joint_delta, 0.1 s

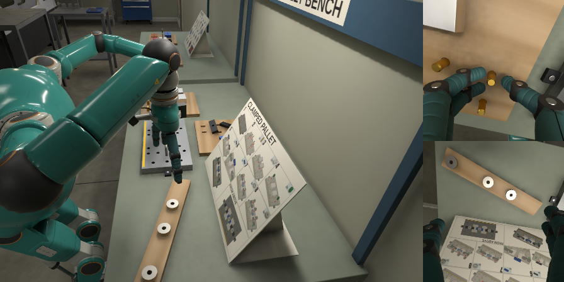R joints 120 110 -68 111 117 -110 -56, 361 -409 260, 0 0 -100, 0 100 0, 126, tips 0 -75 146, 12 74 147, -12 74 147. L joints 100 77 -75 104 -84 84 -40, 502 269 45, 0 0 -100, 0 -100 0, 20, tips 0 19 145, 12 -18 147, -12 -18 147. Torso joints 417. Base. Camera 235 -921 663, 35 75 -56, 92 -40 3

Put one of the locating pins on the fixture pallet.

Ri500500500m500500500 L496499499502496496502491t500495500i500505500m500505500
